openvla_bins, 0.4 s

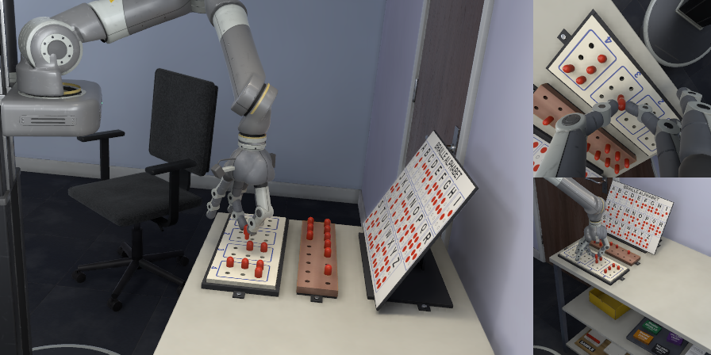R -43 100 1302, -6 95 32, -64 -28 72, 9, tips 0 -18 175, 30 98 175, 0 15 178, -30 98 175. Camera 1426, 7 -94 -32

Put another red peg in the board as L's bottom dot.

111 142 138 128 128 128 0 128 128 128 128 128 128 128 128 128 128 128 128
